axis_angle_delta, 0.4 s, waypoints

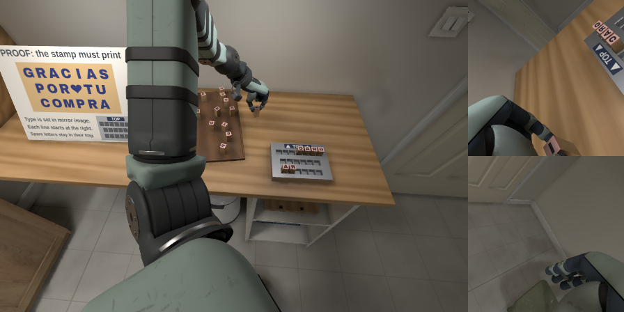R 398 -339 203, 0 0 -100, 94 -35 0, 81, tips 13 -10 103, 18 89 104, 3 90 105, -11 90 102. L 437 474 108, 0 0 -100, -97 25 0, 6, tips 13 -26 104, 13 -51 105, 6 -38 53, -9 -36 48. Base. Head 58 54. Camera 92 62 580, 31 49 -81, 85 -53 0

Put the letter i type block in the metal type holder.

right position: 0.0 0.0 0.0; rotation: 0.99 -0.03 0.10 0.1
left position: 3.6 -5.7 0.0; rotation: 0.00 -0.01 1.00 27.6; gripper: 0.0; thumb: 0.1 -1.3 -0.4; index: 0.2 1.3 -0.5; middle: 0.0 0.0 0.0; ring: 0.0 0.0 0.0
base: 0.0 0.0 0.0
head: -0.1 0.0
